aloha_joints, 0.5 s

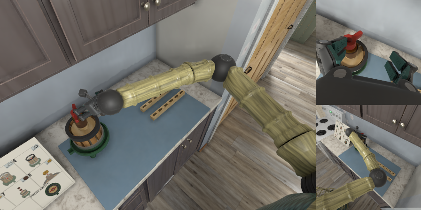R joints 90 29 94 102 44 76 71, 891 26 306, 76 8 -64, 11 -99 2, 107. Torso joints 769. Base. Camera 336 187 923, 42 -46 -78, -74 -68 0
[1.573, 0.500, 1.633, 1.781, 0.763, 1.318, 1.247, 0.96, 0.769, 0.000, 0.000, 0.000]

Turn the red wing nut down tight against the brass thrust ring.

[1.577, 0.431, 1.627, 1.674, 0.784, 1.248, 1.183, 0.96, 0.769, 0.000, 0.000, 0.000]
